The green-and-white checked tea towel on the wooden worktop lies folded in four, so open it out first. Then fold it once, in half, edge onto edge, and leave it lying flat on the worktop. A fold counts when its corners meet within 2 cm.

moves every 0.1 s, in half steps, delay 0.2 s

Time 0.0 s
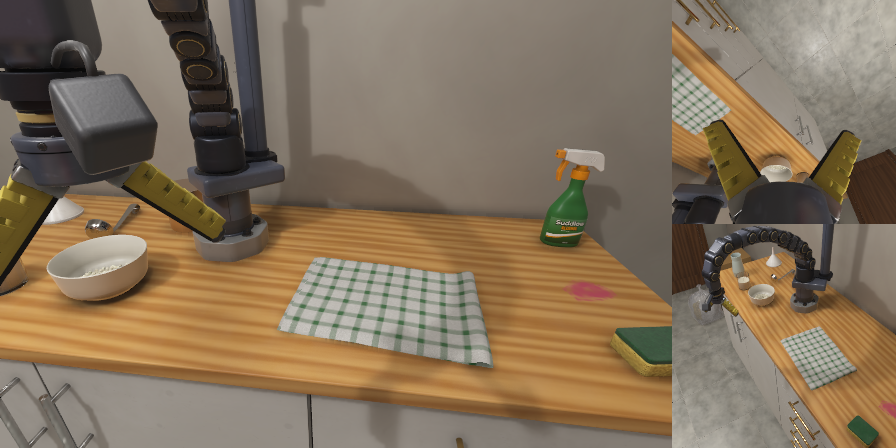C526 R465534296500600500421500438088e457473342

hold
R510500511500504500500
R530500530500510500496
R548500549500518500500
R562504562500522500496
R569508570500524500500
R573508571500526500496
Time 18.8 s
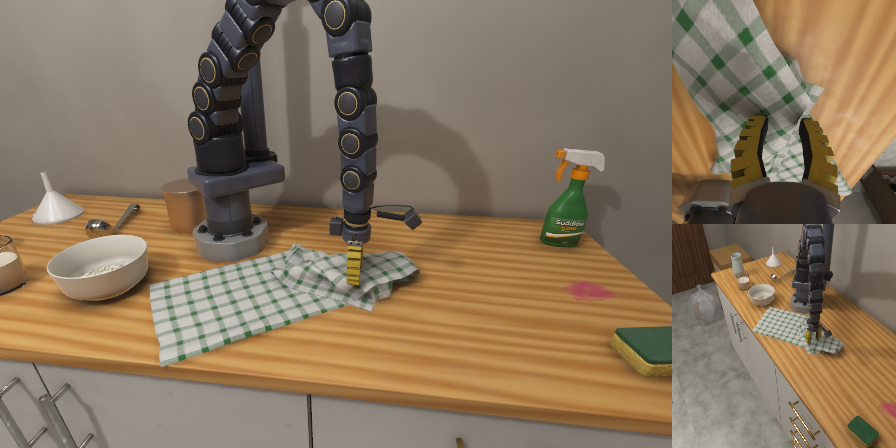C526 R510590381500600500486500401036e504492385

R498510499500498500500
R499518497
R500520496500498500500
R503518495501498498490
R503512499501498498490
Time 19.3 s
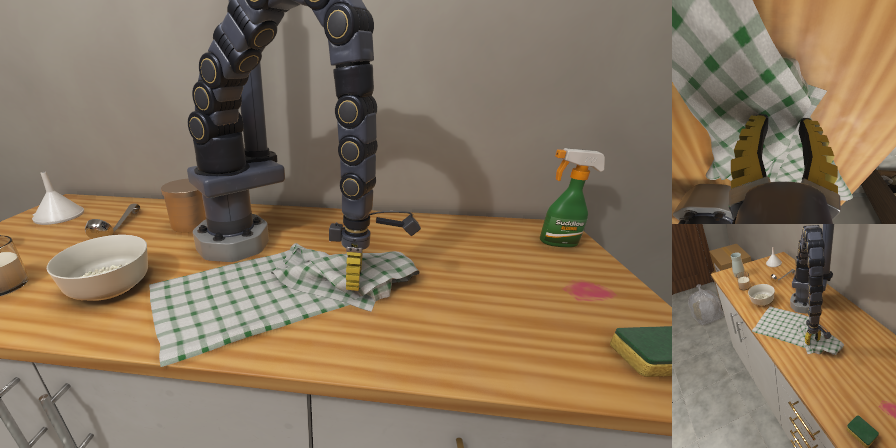C526 R509593381500600500487500401036e505494384

R501504503498500499490
R500500504500500500490
R499500502500500500490
R500500500500500500490
R500500500500500500490
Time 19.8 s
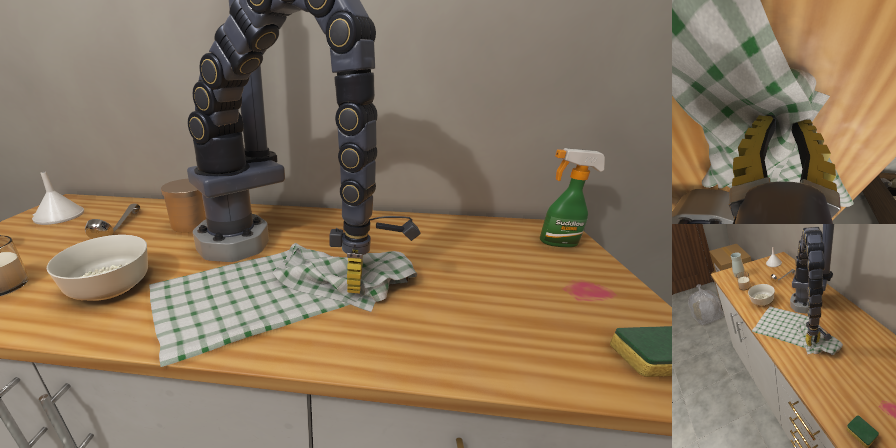C526 R510595381500600500488500401020e506497383

R500500500500500500493
R500500500500500500494
hold
hold
hold
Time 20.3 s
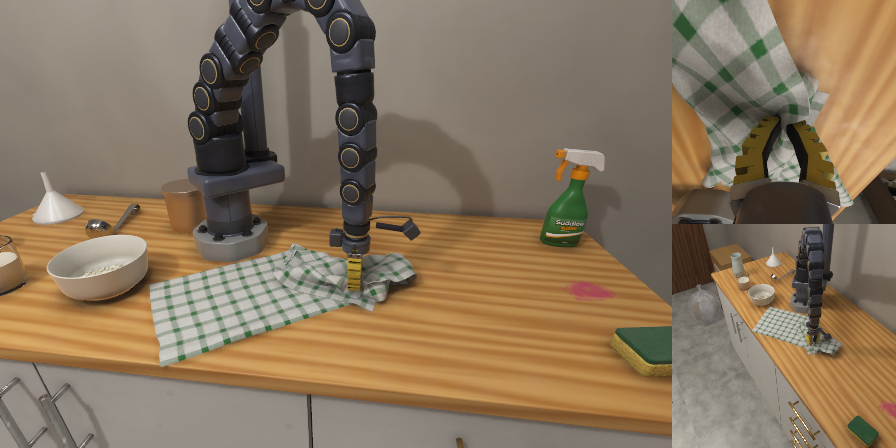C526 R510595381500600500488500401006e506496383

hold
R503482503
R506462507
R507450508
R507448508499500502500
R507454508
R506466505
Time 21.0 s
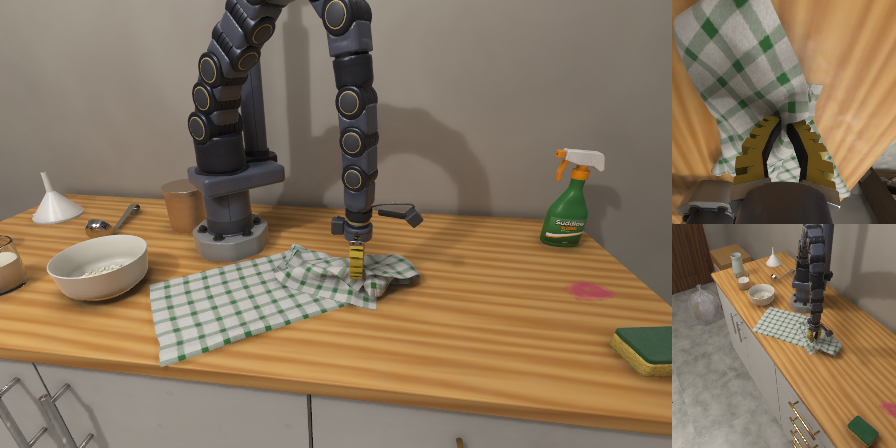C526 R511588382501600500488500401005e504490386

R503482503
R499494502
hold
hold
hold
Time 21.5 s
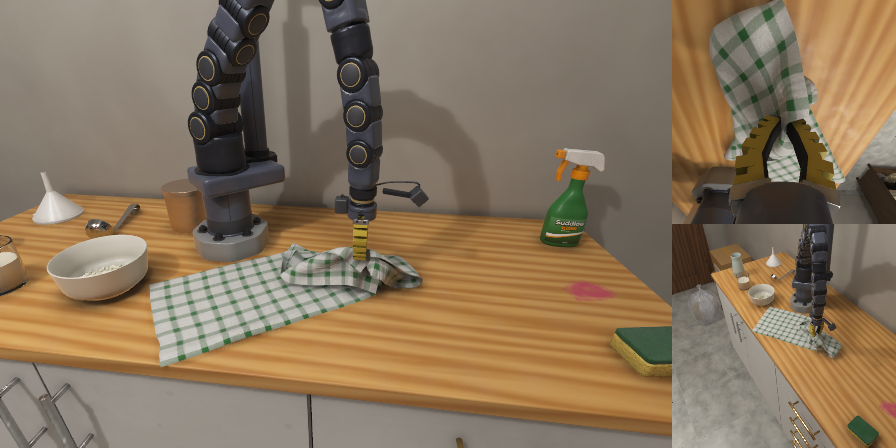C526 R512580384500600500488500401005e502483389

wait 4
R525486507500502500500
R550470516
R564466528501504498500
R571470537500506500500
R573480547500504500500
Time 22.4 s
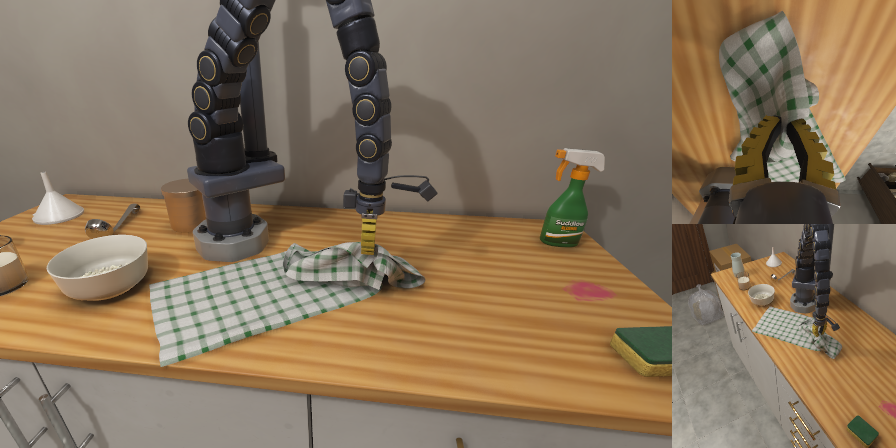C526 R517577385500600500487500401005e504481392

R568492558500504500500
R563500564501506498500
R556502570
R554504574500504500500
R547508575500506500500
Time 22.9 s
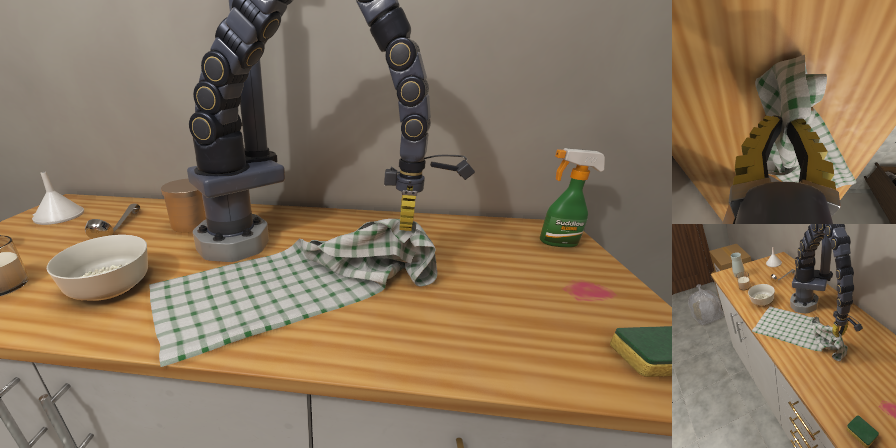C526 R535573399500600500482500402005e514480407

R537520577
R528534577501504498500
R520544575500506500500
R517550572500506500500
R514556566
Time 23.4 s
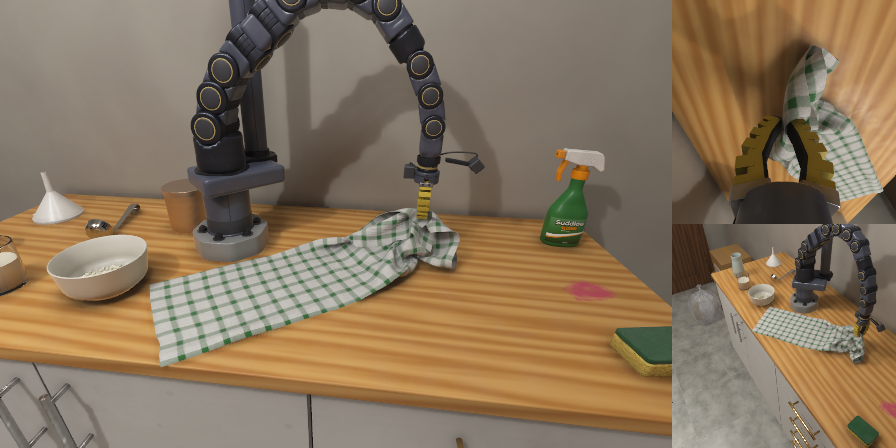C526 R547577420500600500478500402005e522486425

R510558560501504498500
R507550547501504498500
R502540534500504500500
R501522518
hold
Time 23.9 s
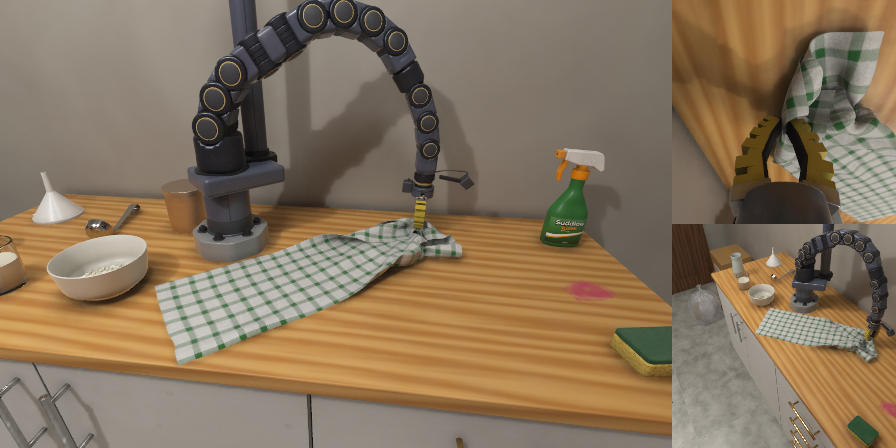C526 R550592437500600500473500404005e527499438

hold
R500500500
R500500500500500500519
R500498500
R500494500
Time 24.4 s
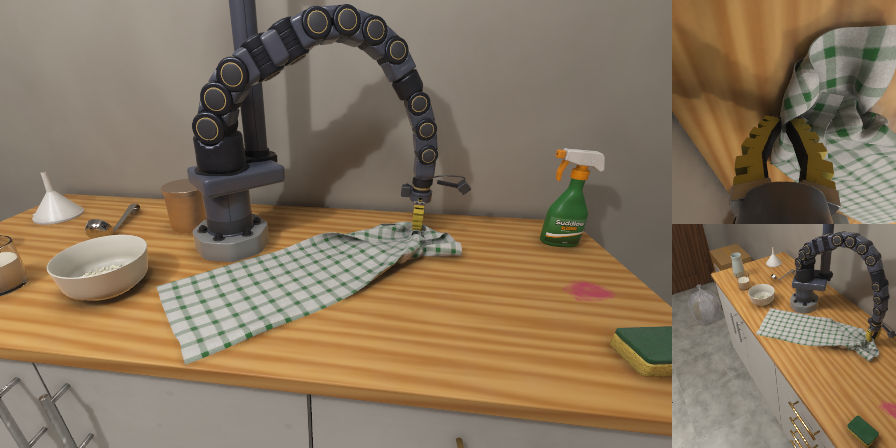C526 R551595439500600499472500404007e528502440

R500492500
R501488498
R501470498502498501500
R501452494502498501504
R502448477
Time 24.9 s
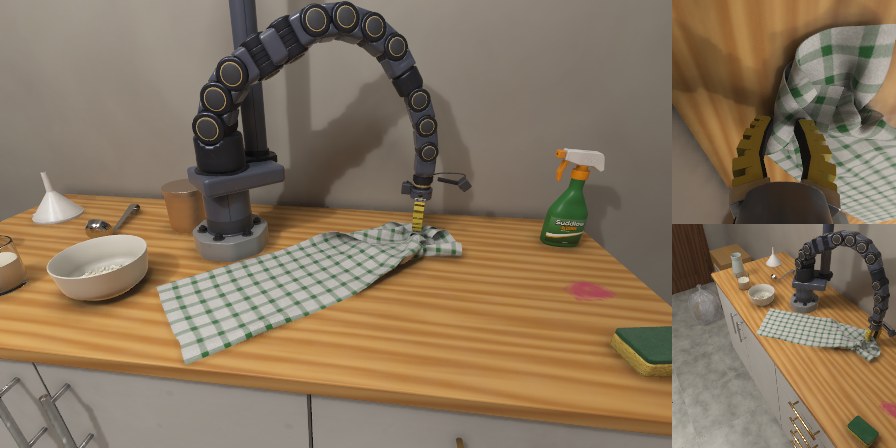C526 R550592439500600500473500404026e527500440

R501454461500500500507
R500468456
R502482461
R502494477
hold
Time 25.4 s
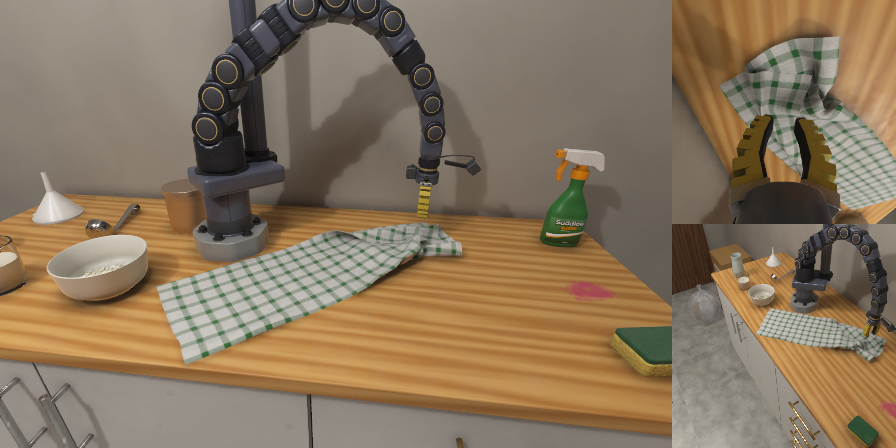C526 R551581431500600501473501404031e525490434

hold
hold
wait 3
R503504497500486500500
R506506496500472500500
R508508497500468500500
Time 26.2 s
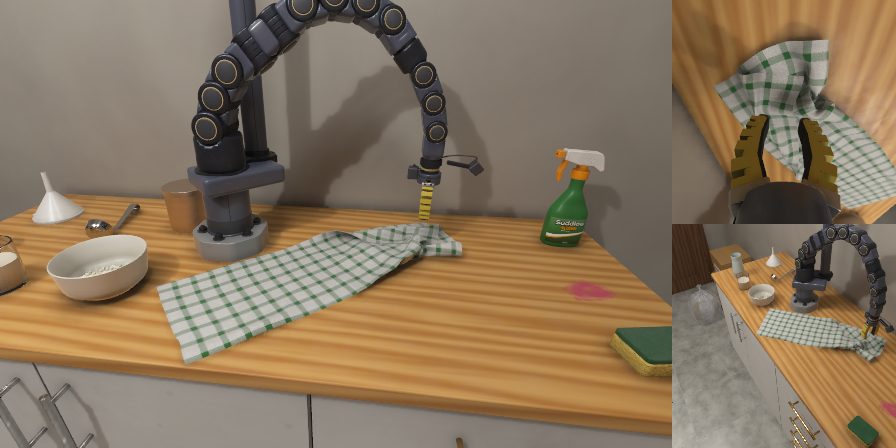C526 R551581429500600500474500403035e525490432

R508508497500468500500
R508510497500468500500
R508510497500468500500
R508512497498466499500
R507514499498466499500
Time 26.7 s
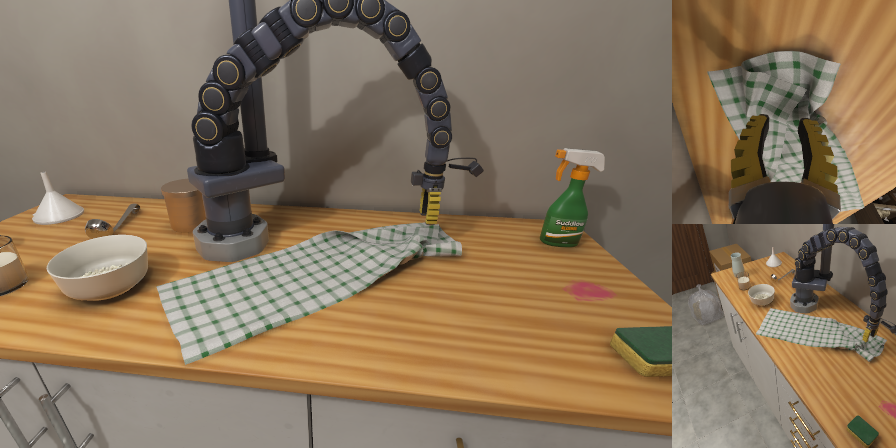C526 R553583428500600500505501400035e527492430

R507516499500468500500
R506520496500470500500
R504530495500478500500
R503534499500488500500
R500522500
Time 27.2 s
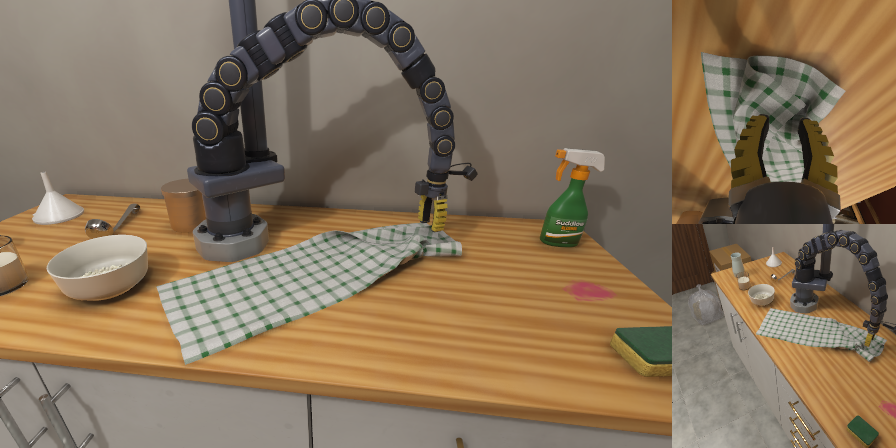C526 R555588427500600500534500406035e529496429

hold
hold
hold
R499502502
R499506502
R499510502
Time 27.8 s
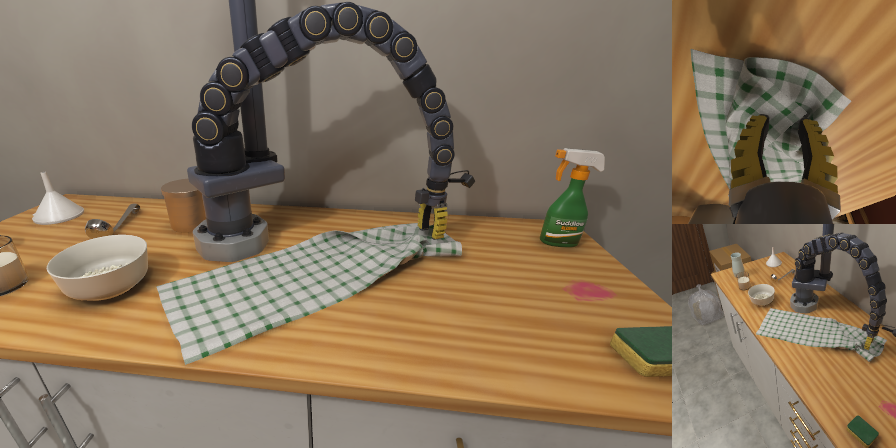C526 R555592427500600500537500407035e530500429

R499510502
R498510504
R498510504
R499510502
R499510502
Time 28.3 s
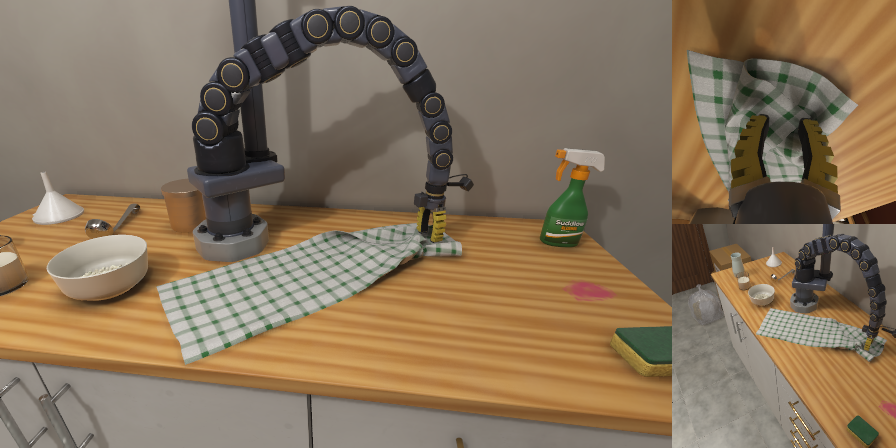C526 R555594428500600500537500407035e531502429

R499508502501500498500
R498508504
R501510503
R502510501
R500510500
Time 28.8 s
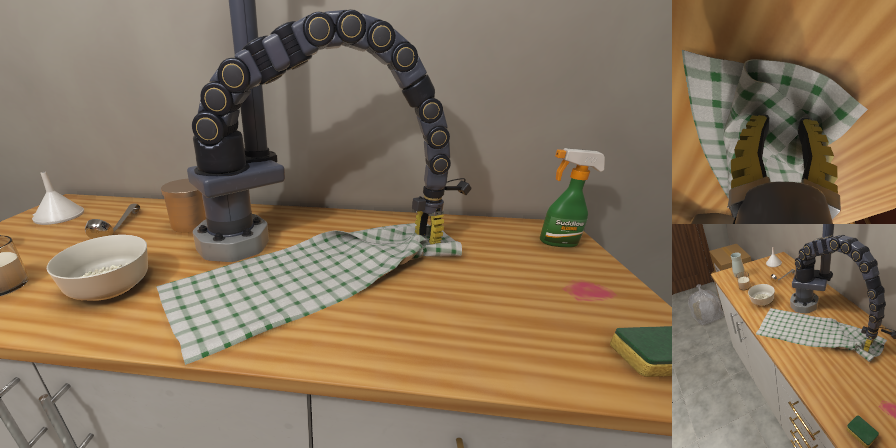C526 R554597429500600500537500407035e531504430

R500512500
R500500500
R500498500500500500496
hold
hold
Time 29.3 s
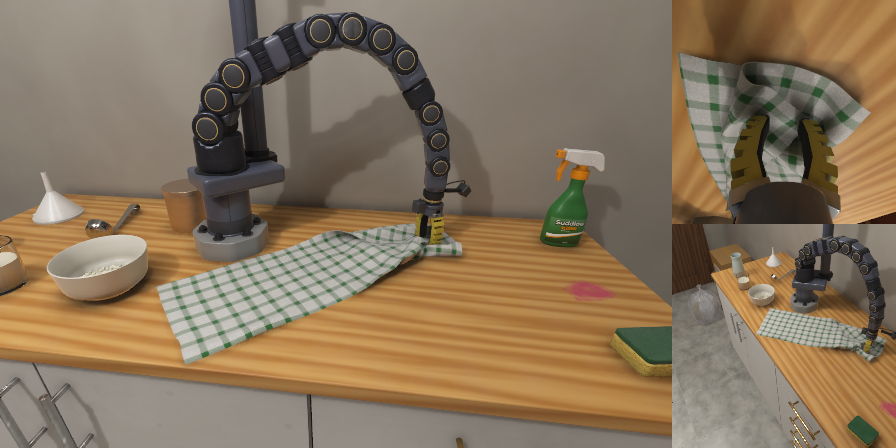C526 R555598429500600500537500407034e532505430

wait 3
R500502500502500501497
R499502502
R497502505500500500490
R497502507
R497502507500500500490
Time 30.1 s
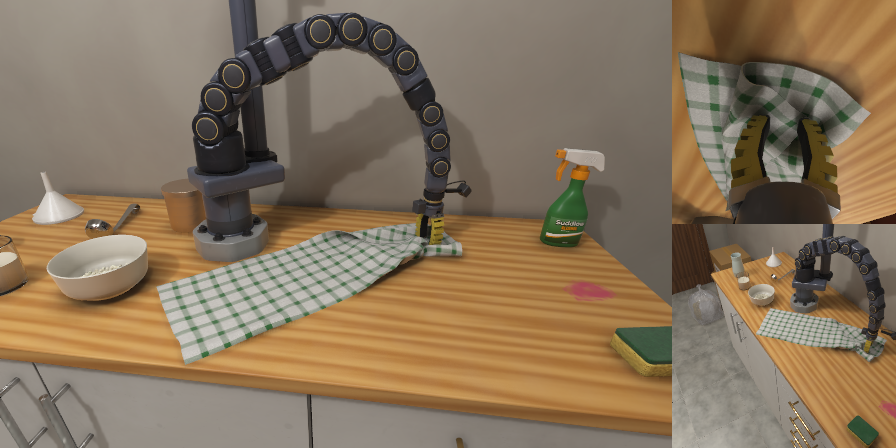C526 R555598429500600501537500407033e532505429

R497502505500500500490
R497502505500500500491
R498502504499500502491
R499500502499500502494
R500500500500500500495
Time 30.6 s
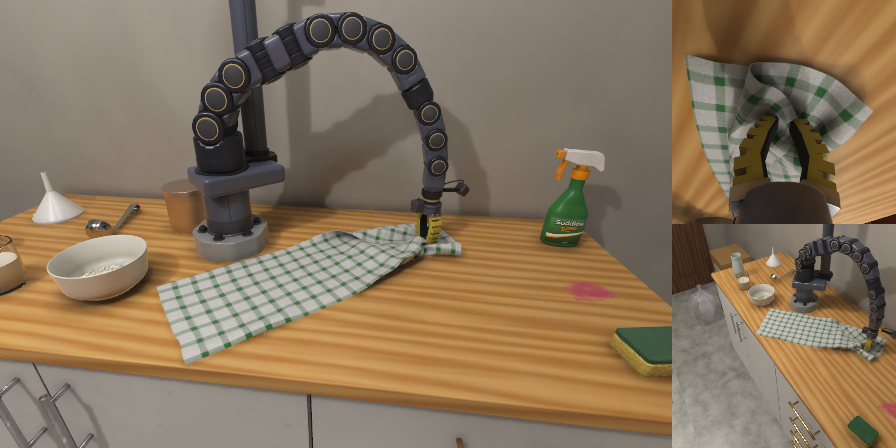C526 R554598430501600500537500407012e531505431

hold
hold
R500498500500500500526
R500496500
R500496500
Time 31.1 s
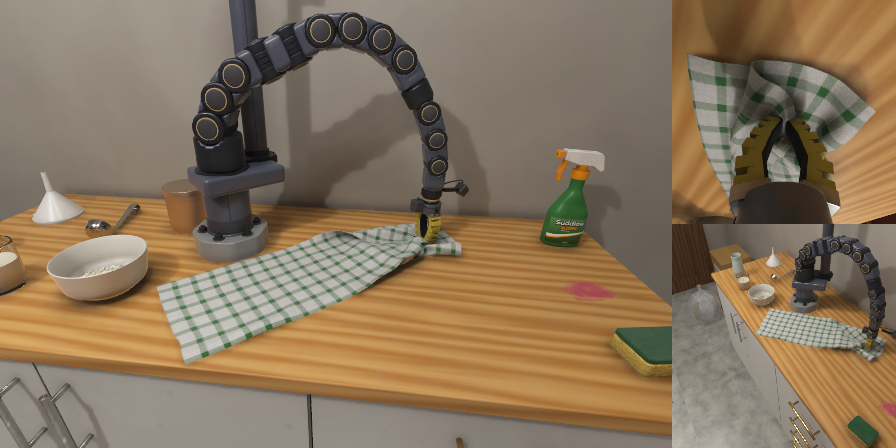C526 R554598430500600500537500407004e531505431

R500498500500500500490
R498500499500500500468
R496500498
hold
hold
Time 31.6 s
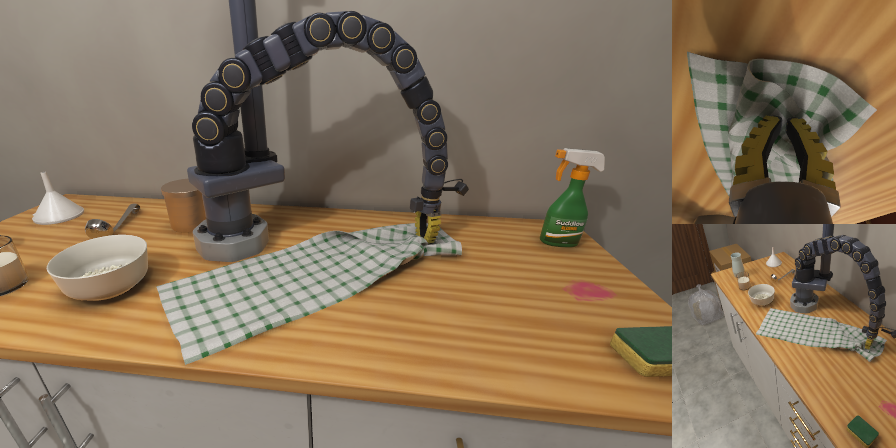C526 R554598430500600500537500407000e531505431

hold
hold
hold
R503482493
R508462484
R511452481
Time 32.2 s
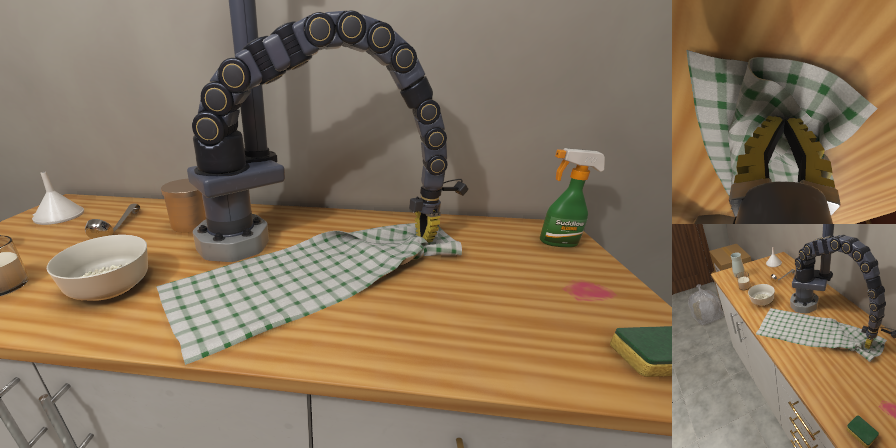C526 R553597430500600500537500407000e531505431

R511454481
R510460483
R509468486
R503482493
hold
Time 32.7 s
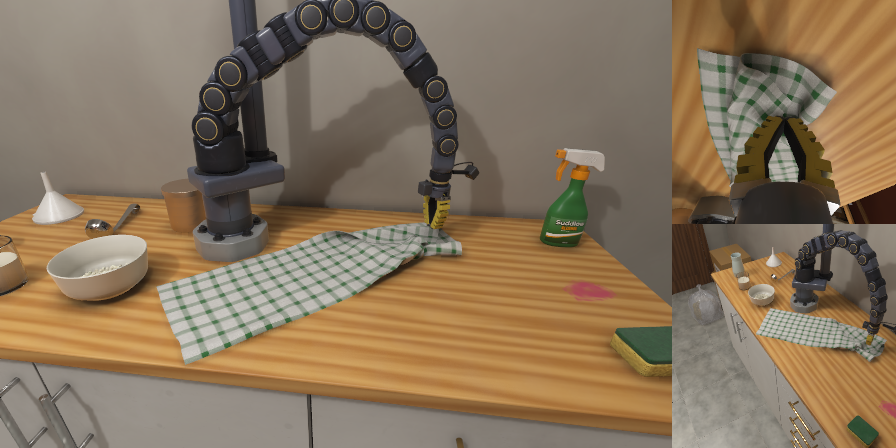C526 R556585425500600500537500407000e529496427

hold
hold
hold
R497516507500500500511
R496532514500500500525
R494542517
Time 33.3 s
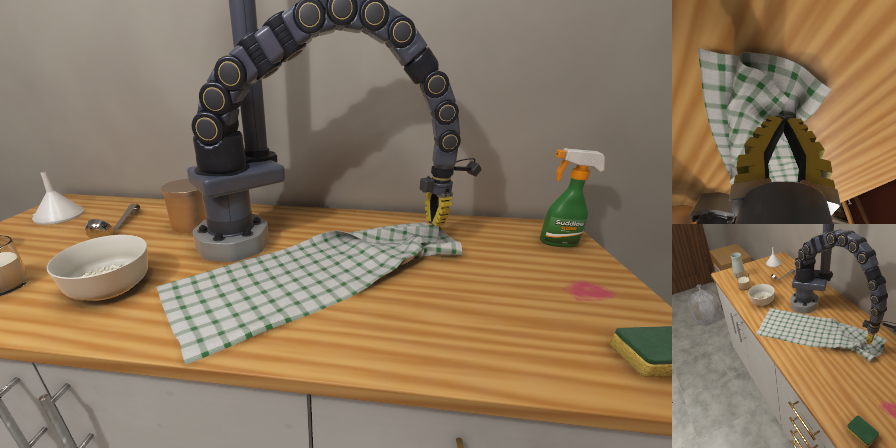C526 R556584425500600500537500407000e529494427

R494542517501502498509
R493536515
R495528511
R497516505
hold
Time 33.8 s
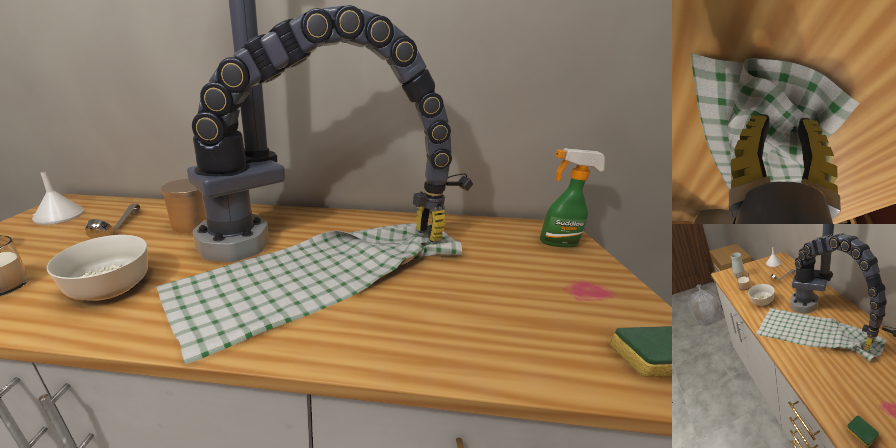C526 R555595429500600500536500407034e531502430

hold
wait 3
R502504501499500502500
R502508501
R500510500
R498510499
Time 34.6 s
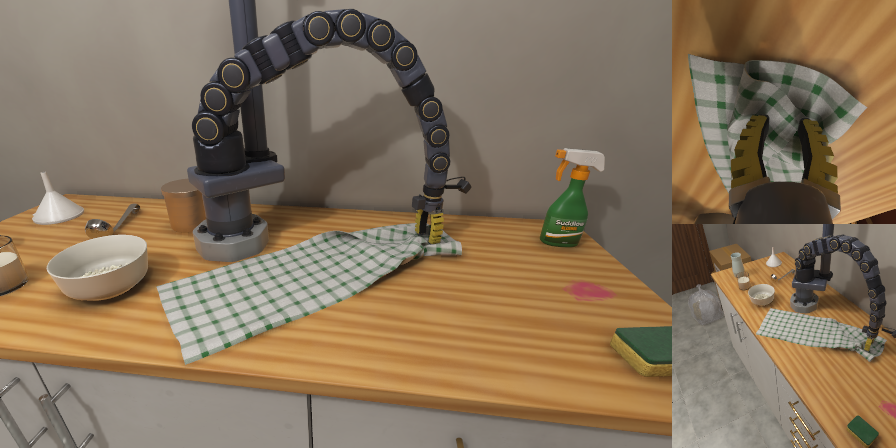C526 R555596430500600500536500407034e531504430

R500512500
R500512500
R500500500500500500497
hold
hold
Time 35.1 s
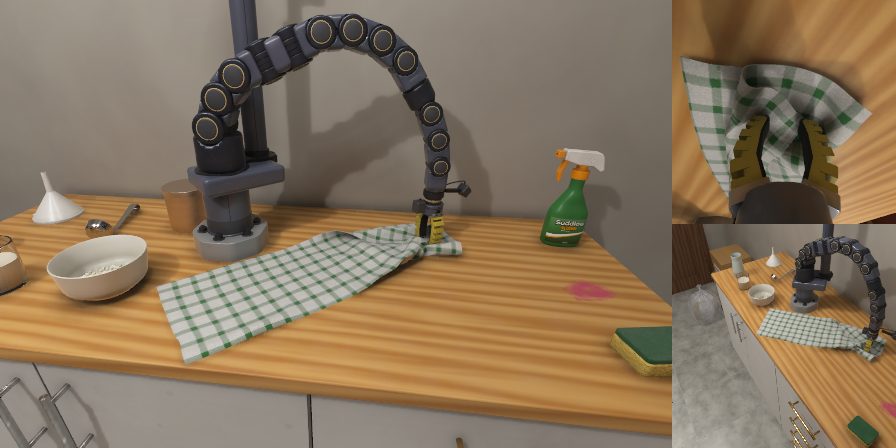C526 R555598429500600500536500407035e532506430

hold
hold
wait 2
R499502502500500500496
R498502504
R497502505500500500492
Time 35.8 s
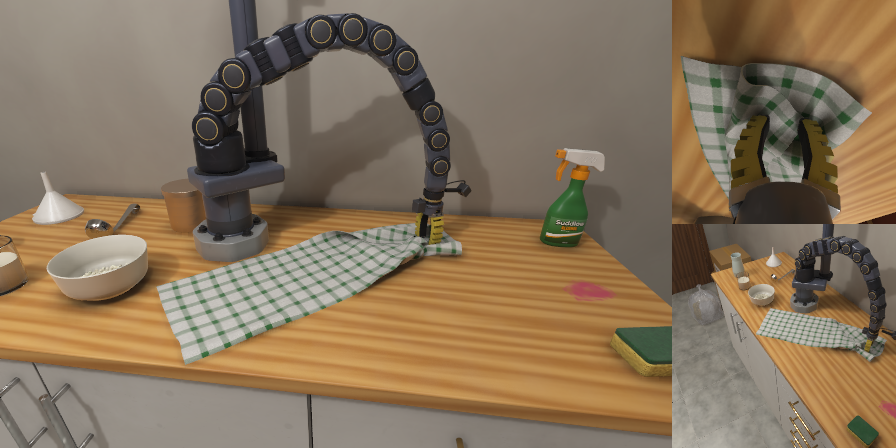C526 R555598429500600500536500407034e532506430

R497502505
R497502505500498500490
R497502507500498500490
R497502505502500501490
R498502504502500501490
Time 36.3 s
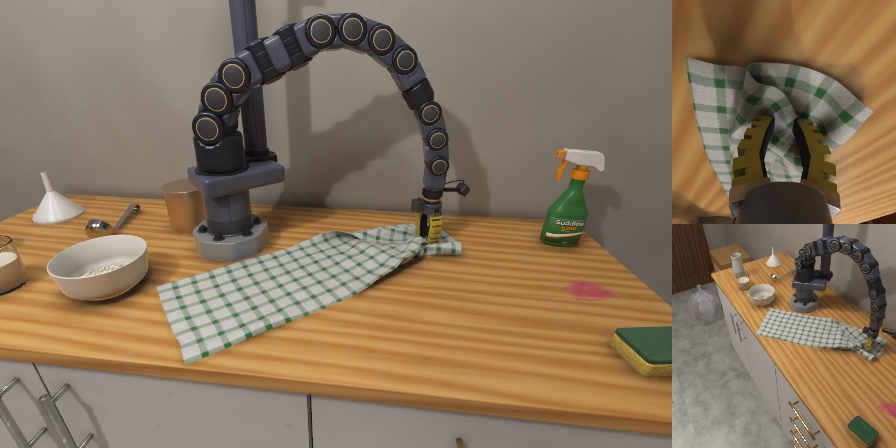C526 R554598431500600500536500407020e531505431

R499500502500500500494
R499500502500500500495
hold
hold
hold
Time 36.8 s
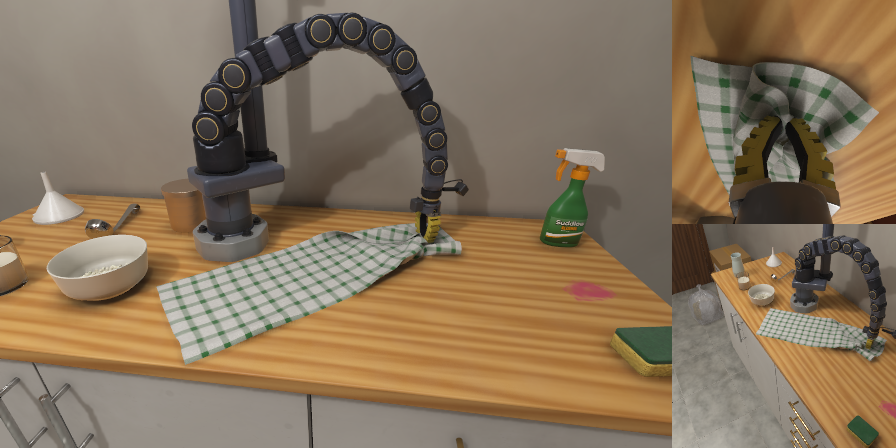C526 R554598431500600500537500407004e531505432

R504482491
R510462483
R515450476498500499500
R514450475
R509458480
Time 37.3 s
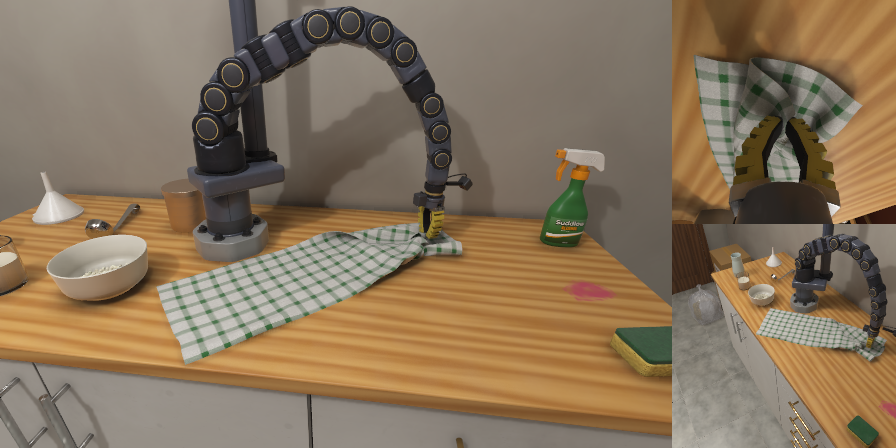C526 R556593429500600500537500407003e531502430

R509468485
R506480492
hold
hold
hold
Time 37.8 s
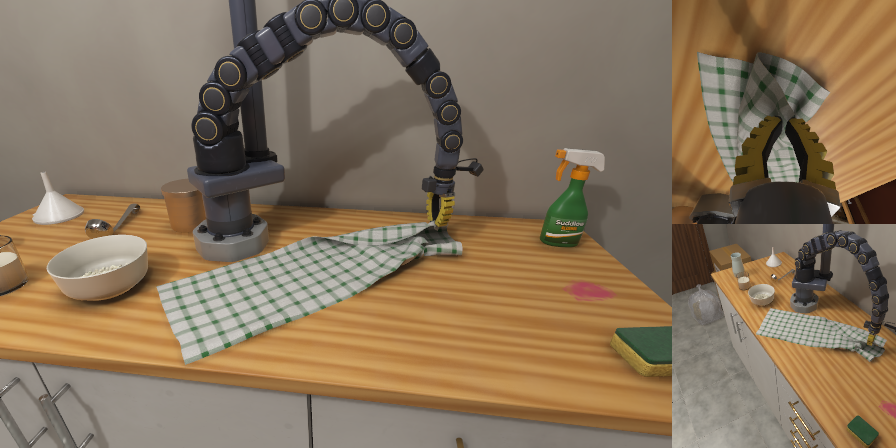C526 R558584425500600500537500407003e529495427

hold
R508498473500498500500
R517498444500494500500
R524496425500490500500
R529496419501490498500
R529498414500490500500
R529498414500490500500
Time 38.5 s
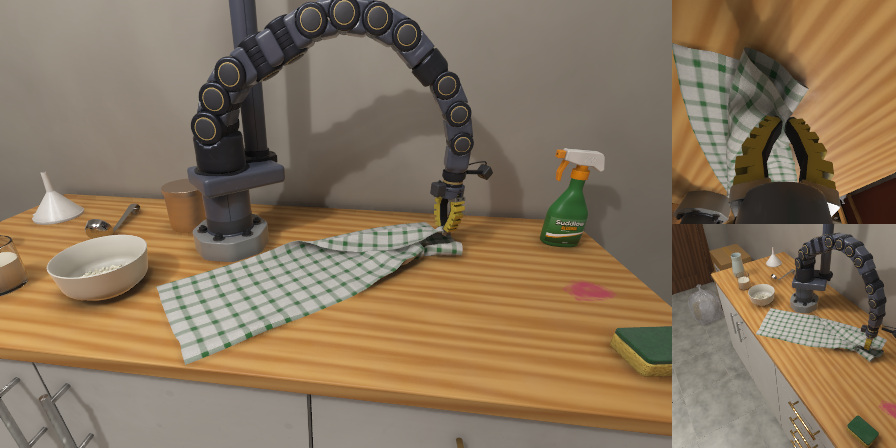C526 R561583415500600500540500409003e531496419

R528498416500490500500
R530498417500490500500
R530502417500490500500
R528500416501490498500
R529502419499490497500
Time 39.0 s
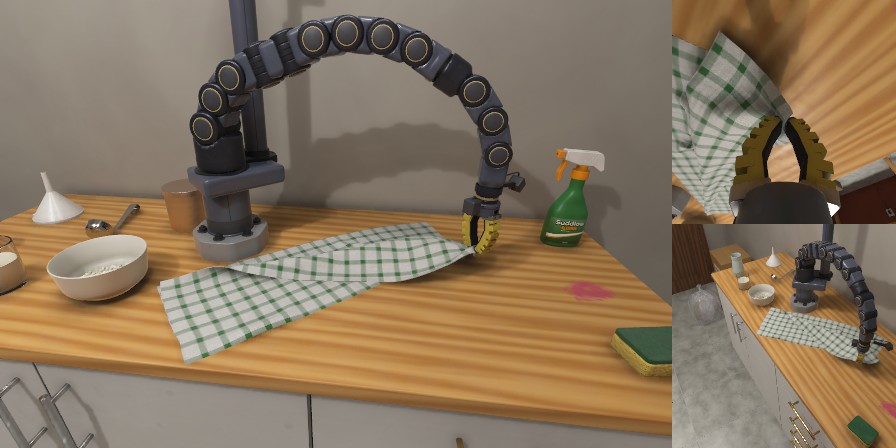C526 R569583391500600500549500413003e533502402

R533500420496490494500
R536498431492490483500
R539494443487492472500
R546486453485492466500
R551480462483492466500
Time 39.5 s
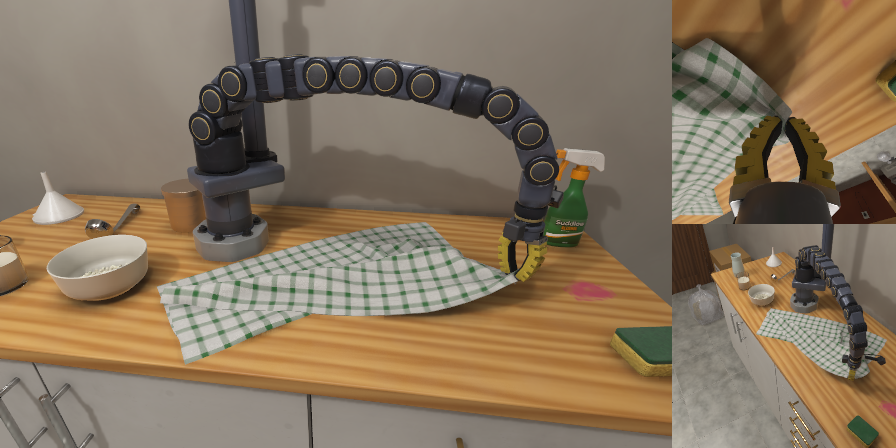C526 R578583369506600497557494418004e535513389

R556490480484492468500
R555510499485492471500
R543540511487492476500
R528564515491490482500
R515566511494492489500
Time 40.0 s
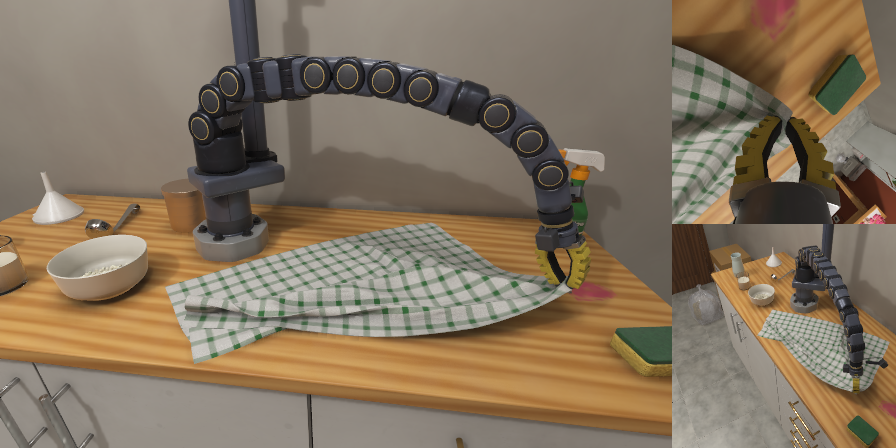C526 R592581361535592485557466425004e534515387

R505552504496496494500
R500528500497498497500
R500508500
hold
hold
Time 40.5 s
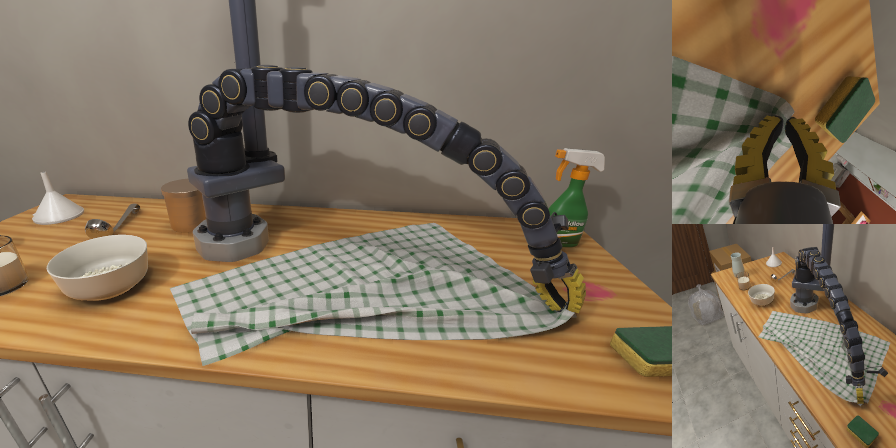C526 R596595364545587482558456431003e535526389

R498496499500500500530
R497494501
R497494501
R495490502
R485472504
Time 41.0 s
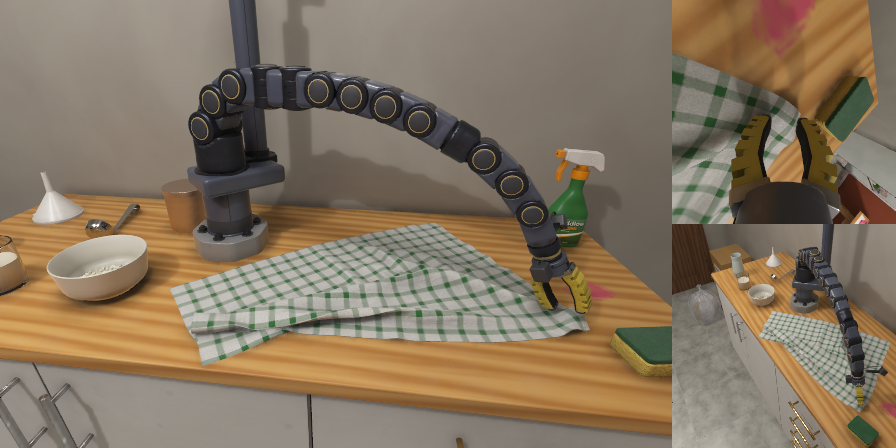C526 R596594364545587482558456431034e534525389

R472454507499500502505
R449446505504504506500
R428448499509508513507
R414454491512510517500
R407466488512512517500
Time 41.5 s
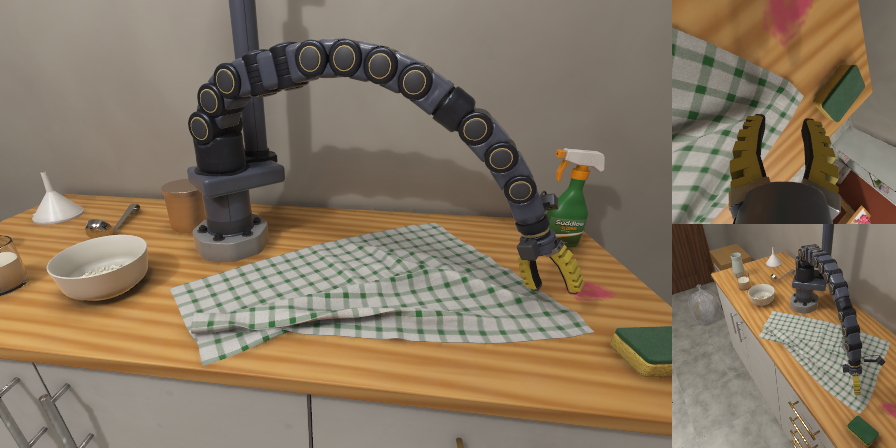C526 R587584365543589483557459429047e531512389

R398482486512514517500
R395494489511514514500
R396496491510512511500
R394498491508512510500
R394498491507514510500
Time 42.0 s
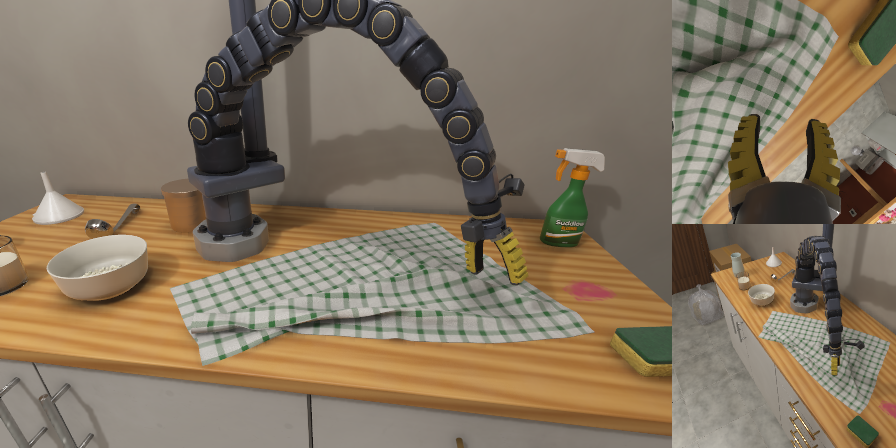C526 R560578363528595489553475419050e520494384

R397498490507514510500
R397498490507512510500
R394500491507512510500
R394498491505514509500
R396500491505514509500
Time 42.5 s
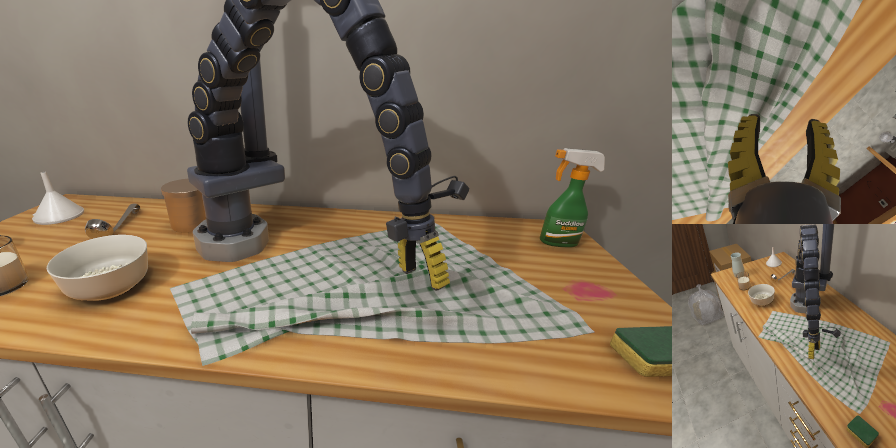C526 R531577360519598492545484412050e504486378

R397498490506512507500
R396498491506512507500
R395500493505512509500
R396498491505512509500
R396498491505514509500
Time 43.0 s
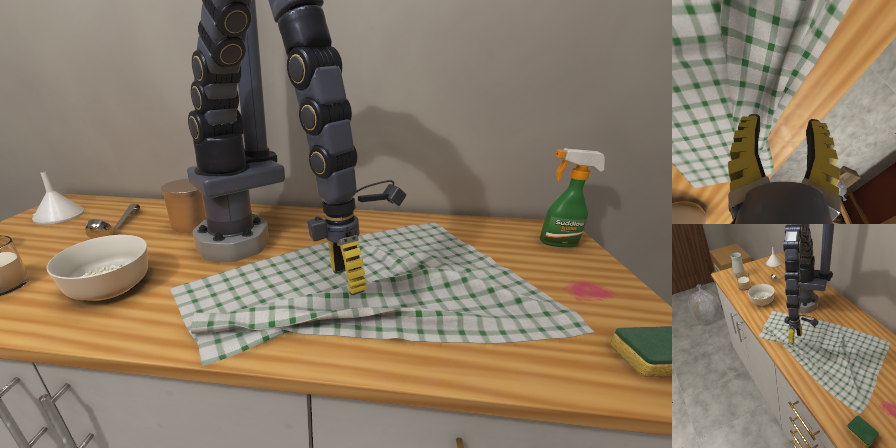C526 R502577358512599495534492406050e486481371

R396500491503514508500
R396500491503512508500
R395500493504512506500
R396498491504512506500
R400502491503512508500
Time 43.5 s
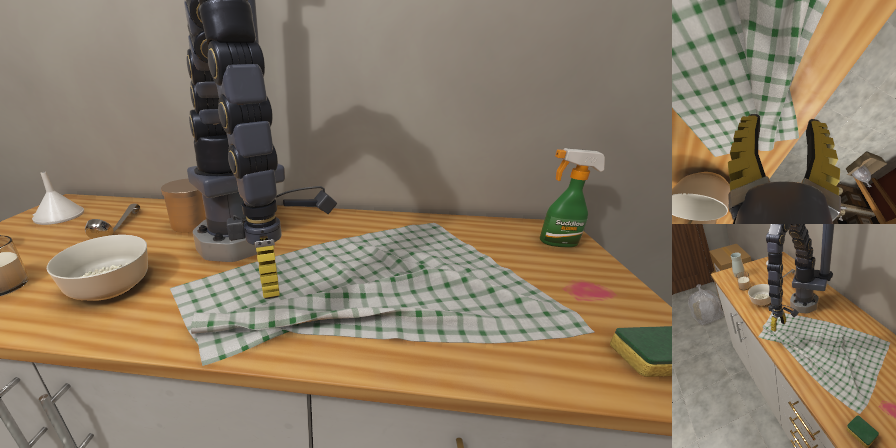C526 R474576356504600498523497403050e468479365

R423518495502510505500
R449536496501506503500
R474544499501502503500
R493544501
R502526501
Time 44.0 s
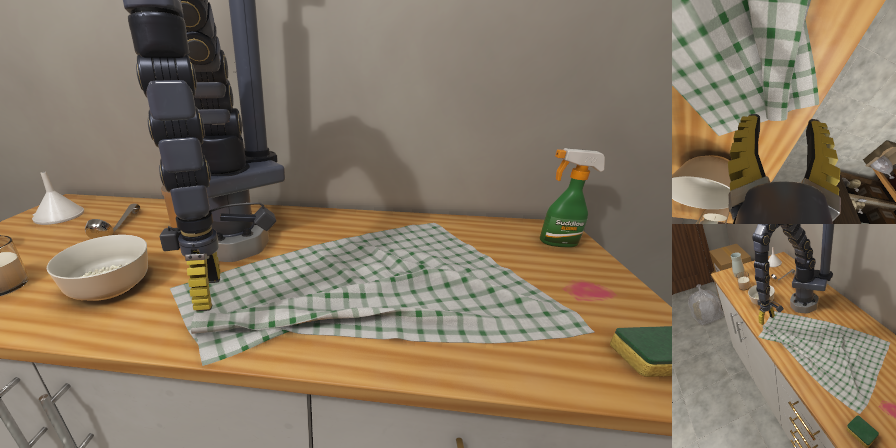C526 R453582354501600500514500401050e451482360

R502508501
hold
hold
R499514502
R499530502
R500538504
